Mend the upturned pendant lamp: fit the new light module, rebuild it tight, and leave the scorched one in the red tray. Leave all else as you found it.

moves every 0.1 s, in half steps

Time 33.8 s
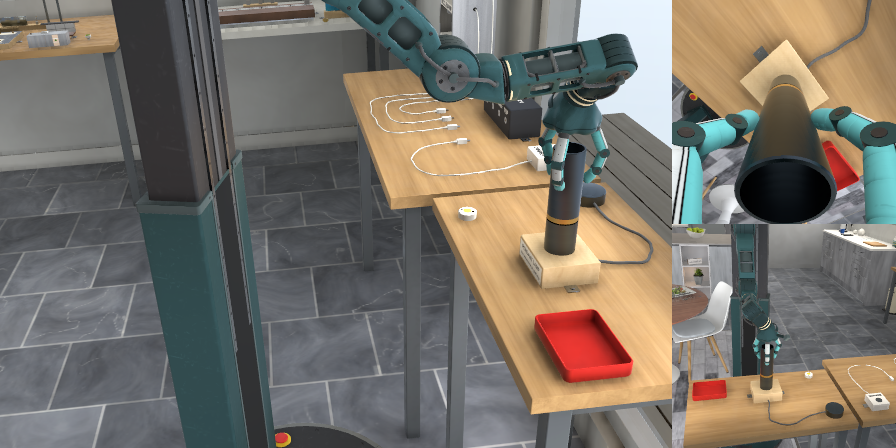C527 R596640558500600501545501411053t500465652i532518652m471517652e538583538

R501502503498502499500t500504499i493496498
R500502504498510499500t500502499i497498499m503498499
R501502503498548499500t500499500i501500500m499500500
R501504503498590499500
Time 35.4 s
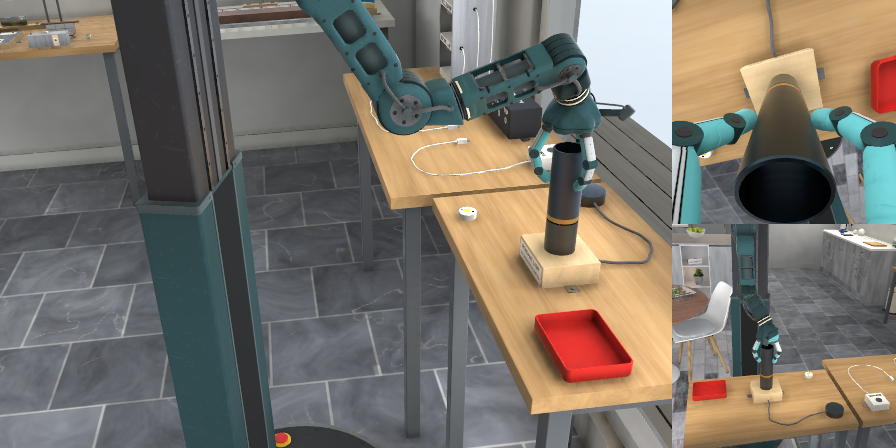C527 R596640559500600500446500416054t500464652i532518652m471517652e520596539

R502502501500384500500
R502502501500384500500
R501502503500386500500i492495498
R501502503502394501500t500504499i494496499m505497499
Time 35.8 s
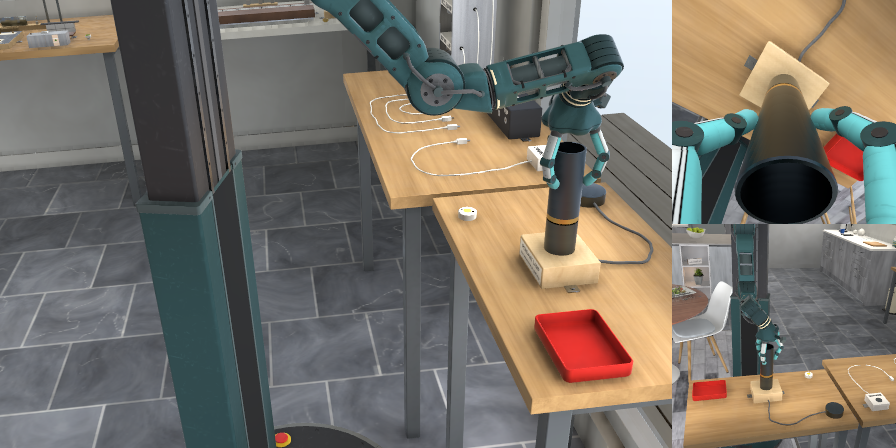C527 R596640558501600500525500403053t500465652i532518652m471517652e532588538

R501502503502432501500t500501500i498499500m502499500
R501502503499482502500t500499500i501500500m499500500
R501502503497542501500t500498500i501501500
R501502503498588499500t500497500i502501500m499501500
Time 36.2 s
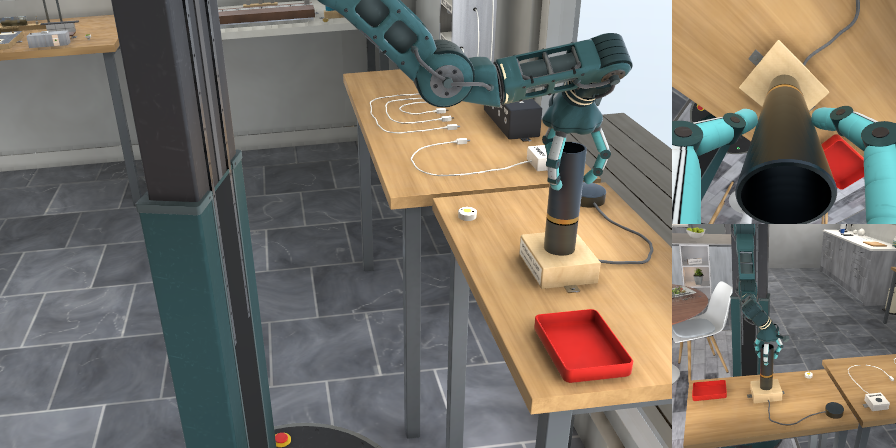C527 R596640559500600499524500403057t500463652i533519653m469518653e536585538

R500502500501610498500t500498500
R498502499501614498500m500500499
R500504500500616500500
R500504500500616500500m498501500
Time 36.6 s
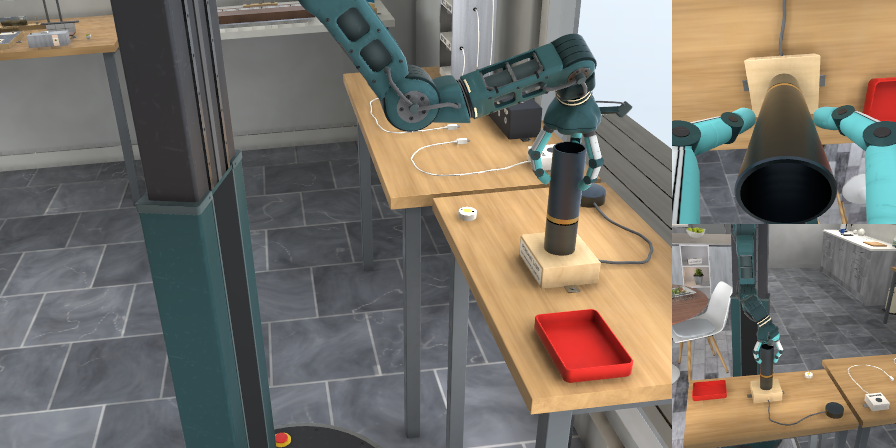C527 R596640559500600500445499417059t500462652i534520653m469518652e523594538

R499502502500614500500
R499502502501606498500t500502501i497498500m501499501
R501502503501566498500t500504501i495497500m504498501
R499502502500518500500t500504500m504498500
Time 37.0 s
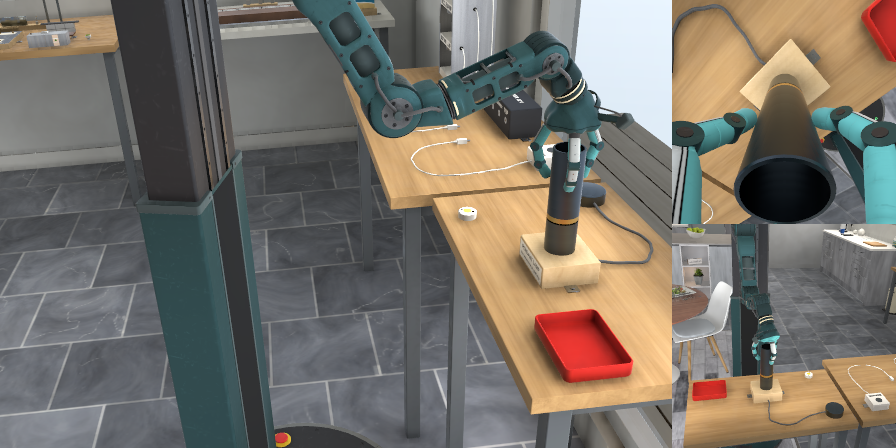C527 R596640559500600500407500462056t500464653i532519653m469518653e516598541

R500502500499458502500i496497499m503498499
R500504500499412502500t500505498i492495497m506497497
R500502500500390500500
R500502500501386498500t500507498i490494497m507496498
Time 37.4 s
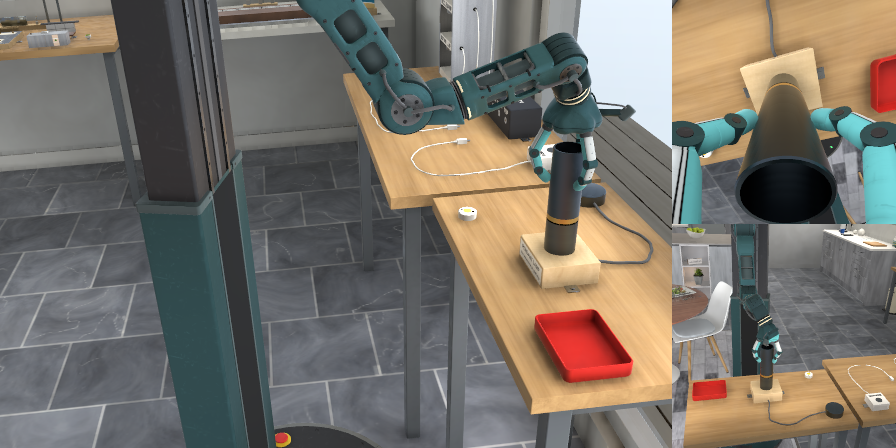C527 R596640559500600499446499416053t500465652i532518652m471517652e521596539

R502502501500384500500
R502502501500384500500
R502502501502386501500
R501500503502394501500t500505499i493496498m505497499
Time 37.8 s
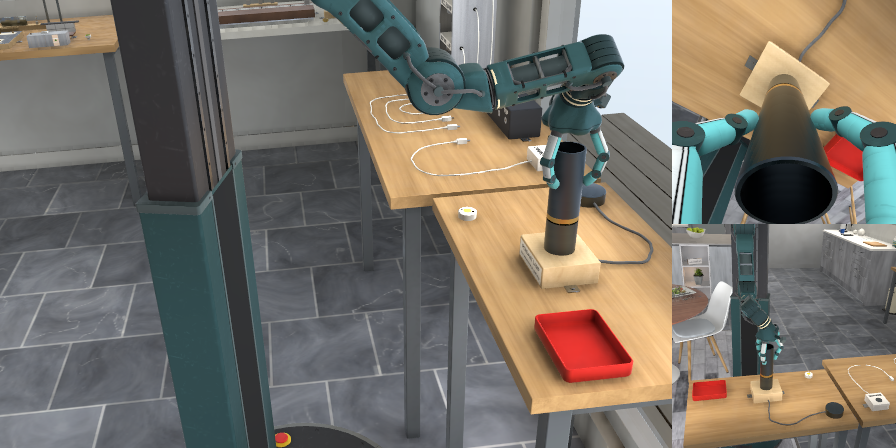C527 R596640558500600500525500403053t500465652i531518652m471517652e533588538

R501500503500432500500t500501500i498499500m502499500
R501502503500482500500t500499500i501500500m499500500
R501502503500542500500t500498500i501501500
R499502502498588499500t500498500i502501500m499500500
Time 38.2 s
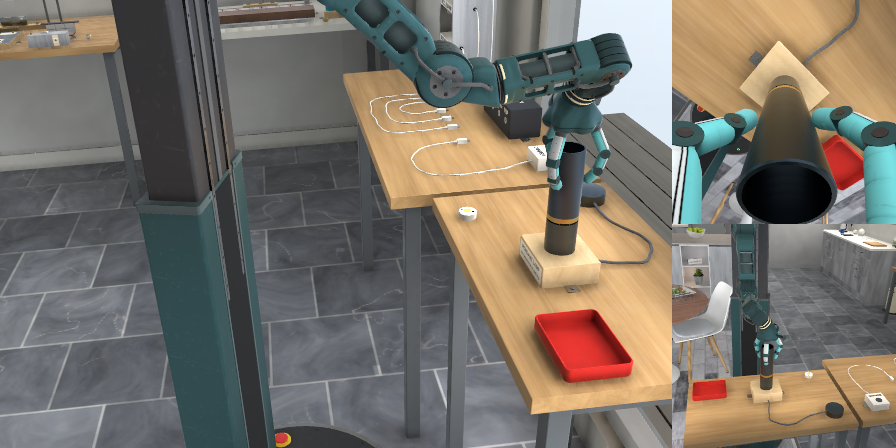C527 R596640559500600500524500403057t500464652i533519653m468518652e536585538

R500502500500610500500t500497500i502501500m499500500
R500504500500614500500t500498500
R500504500500614500500
R500502500500616500500m499501500
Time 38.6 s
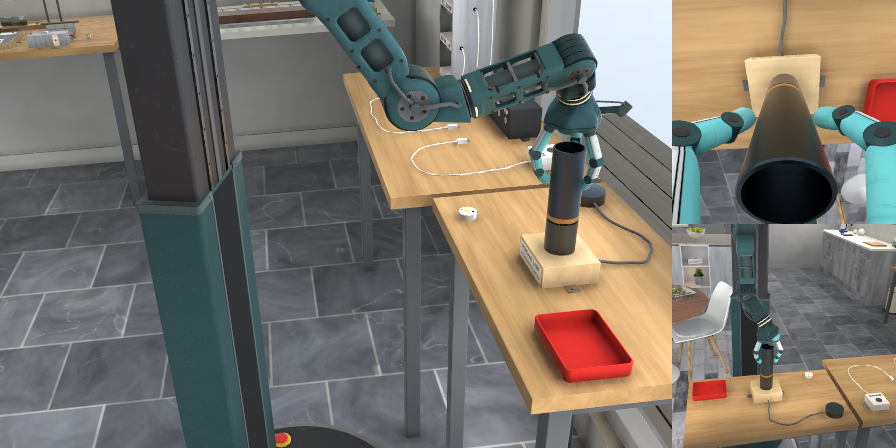C527 R596640559499600500445499416060t500462652i534520653m468518652e523594538

R499502502501616498500
R499502502501606498500t500503500i497498500m503499500
R499502502501566498500t500505500i495497500m504498500
R500502500500518500500
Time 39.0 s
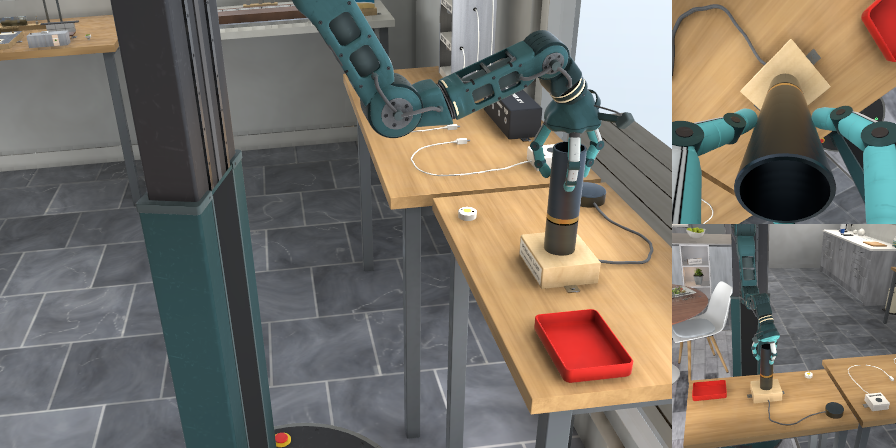C527 R596639559501600500407501462055t500464653i532519653m470517652e516598541

R500504500497458501500t500502499i496498499m503498499
R500504500499412502500t500505498i492495497m507496498
R500504500500390500500
R500502500500386500500m506497498
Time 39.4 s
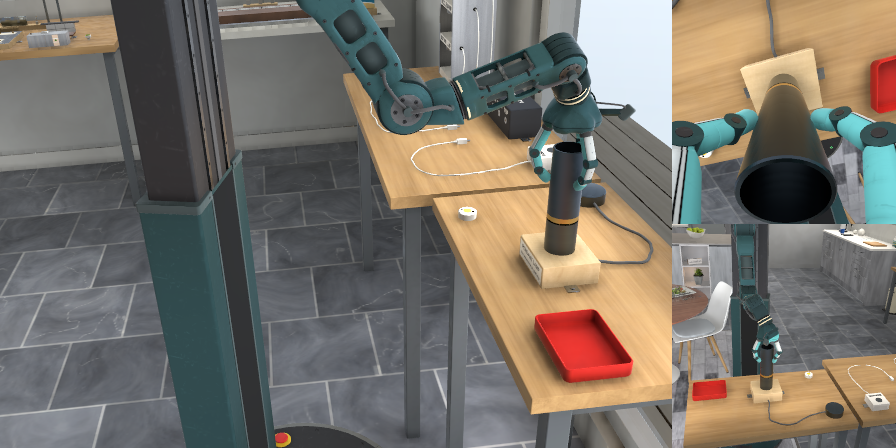C527 R596640559500600499438499422053t500465652i531518652m471517652e520596539

R502502501500384500500
R502502501502384501500
R502502501502386501500
R501502503500394500500t500503500i494497499m504498499
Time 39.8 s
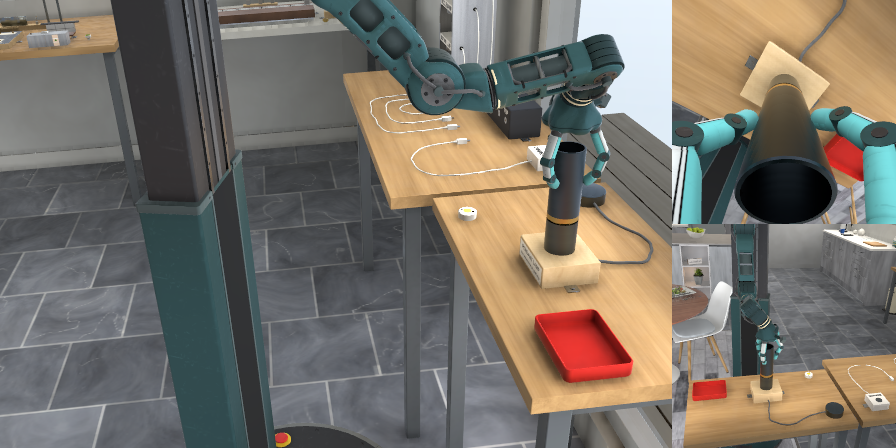C527 R596640558500600500525500403053t500465652i531518652m471517652e533587538

R501502503500432500500t500501500i498499500m501499500
R501502503500482500500t500499500i501500500m499500500
R501502503499542502500t500498500i501501500
R502502501498588499500t500497500i502501500m499500500
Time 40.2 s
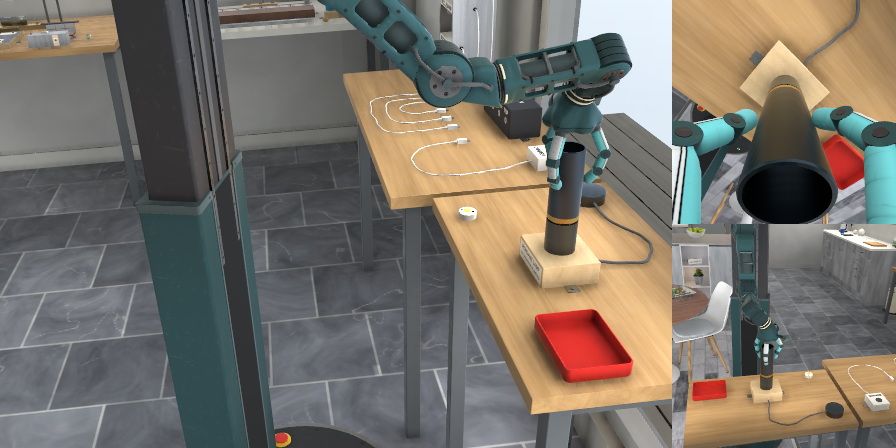C527 R596640559500600500524500403057t500464652i533519653m468518652e536585538

R500502500500610500500t500498500
R498502499500614500500t500499500
R500502500500616500500
R499504502501616498500m498501500
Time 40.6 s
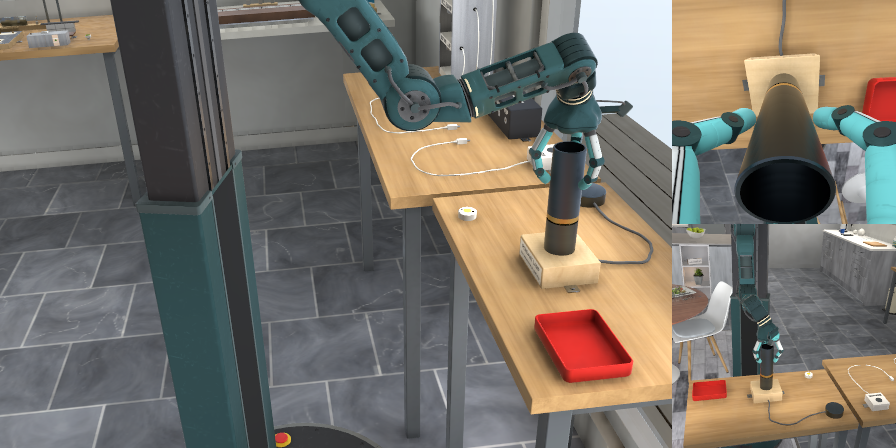C527 R596639559499600500445499417059t500462652i534519653m468518652e523594538

R499504502501614498500t500499500
R499502502500606500500t500502500i497498500m502499500
R501500503501566498500t500504500i495497500m504498500
R499502502498518499500
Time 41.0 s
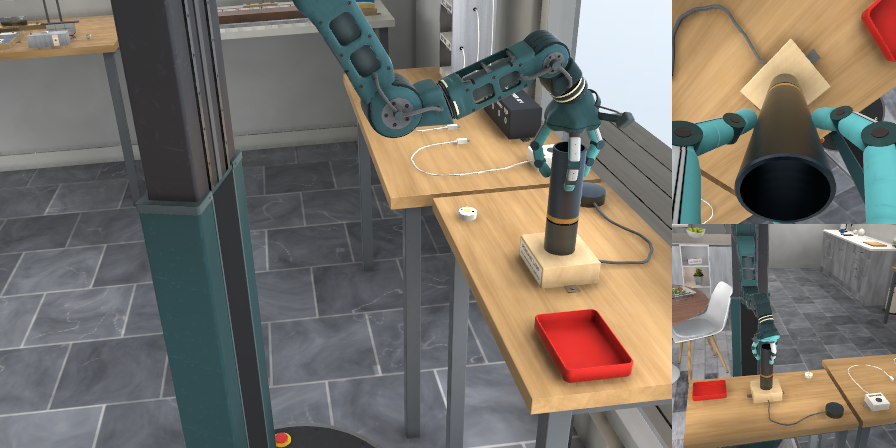C527 R596639559501600500407501462056t500464652i532519653m470518652e516598541

R500504500497458501500t500501500i497498499m502499499
R500504500499412502500t500504499i493496498m505497498
R500504500502390501500t500505498i492495497m506497498
R500502500502386501500t500507498i491495497m507496498
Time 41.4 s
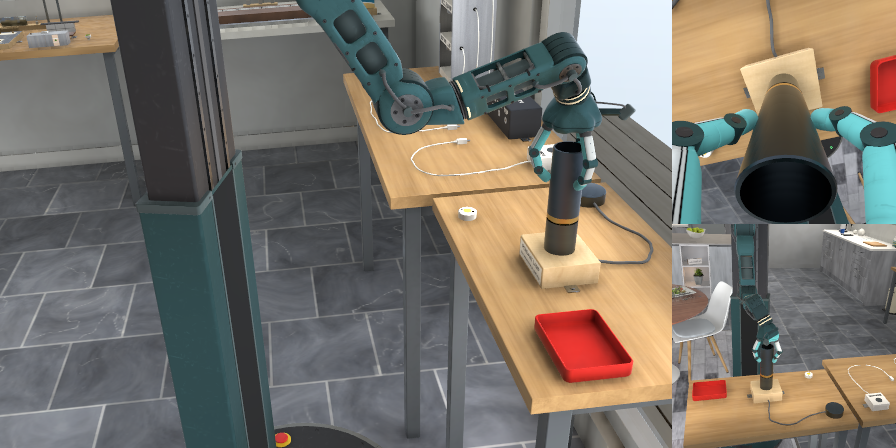C527 R596640559500600499438499422054t500464652i532518653m471517652e521596539

R502502501500384500500
R502502501500384500500t500506499
R502502501502386501500
R501502503502394501500
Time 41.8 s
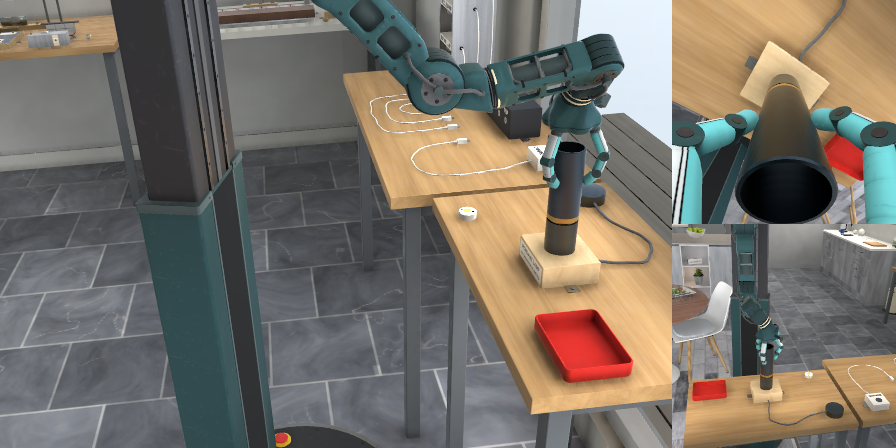C527 R596640558500600500525500403053t500465652i531518652m471517652e533587538

R501500503500432500500
R501502503500472500500
R500502504
hold
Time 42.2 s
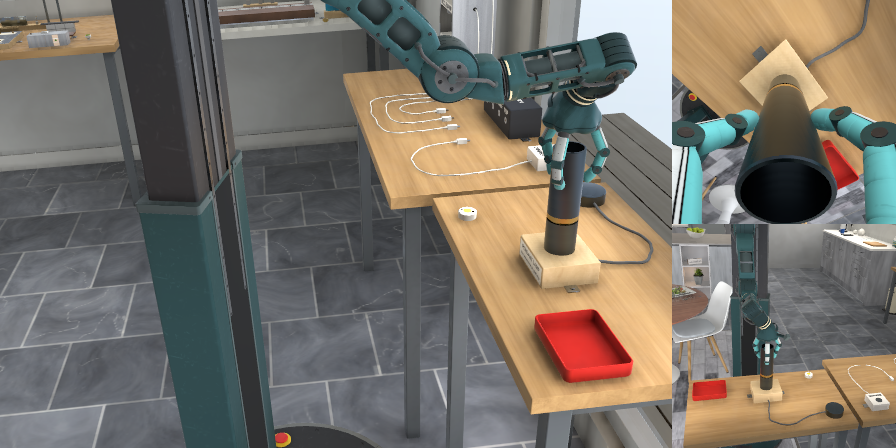C527 R596640558500600501545500411053t500465652i531518652m471517652e538583539

R499502502500500500500
hold
hold
hold
R501502503498502499500t500504499i492496498m506497499
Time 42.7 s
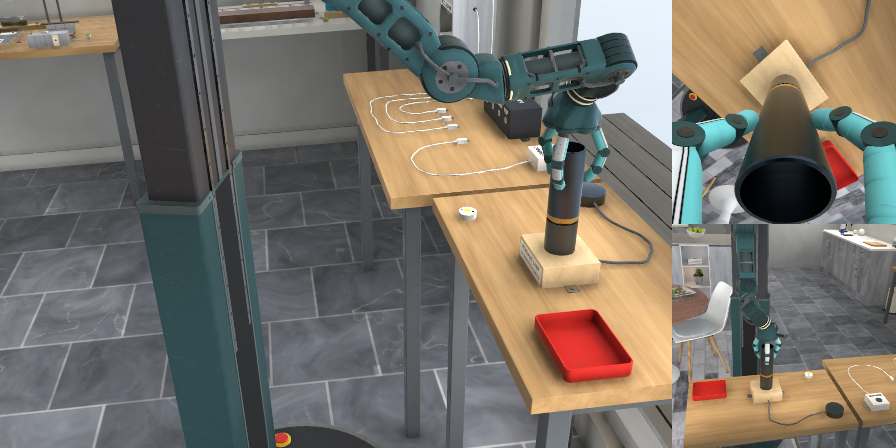C527 R596640558500600501546501411053t500465652i532518652m471517652e538583538

R500502504498512499500t500502499i497498499m502499499
R500502504498548499500t500499500i501500500m499500500
R501502503498590499500
R502502501500612500500t500498500i501501500m499500500
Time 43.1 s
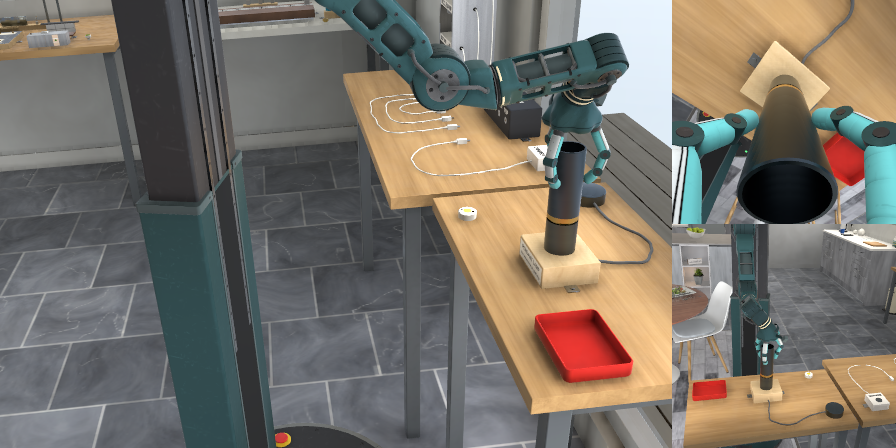C527 R596639559500600500515500401056t500465652i533519652m469518652e533587538

R500502500500616500500t500497500i502501500m499501500
R500504500501616498500
R500504500499614497500
R499502502500614500500i499500500m499501500
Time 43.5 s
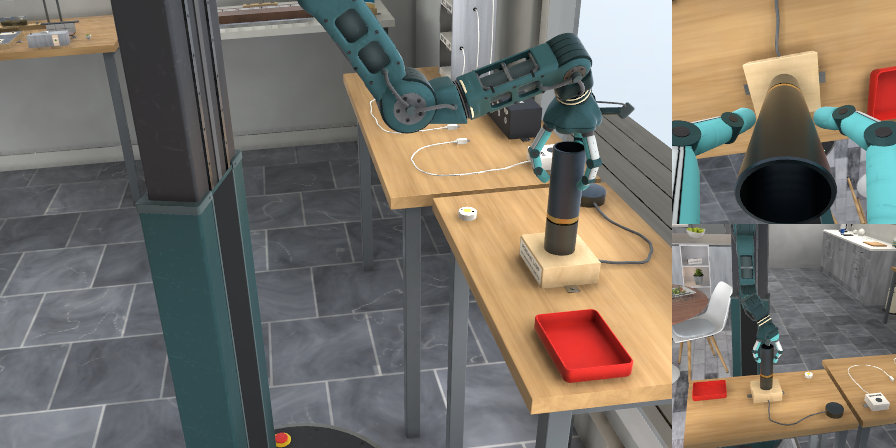C527 R596640559500600500437500423060t500462652i534520652m468519652e521596539

R499502502500606500500t500502500i498499500m502499500
R501502503501568498500t500504500i496498500m503498500
R499502502501520498500i496498500
R500502500500468500500t500501500i498499500m501500500
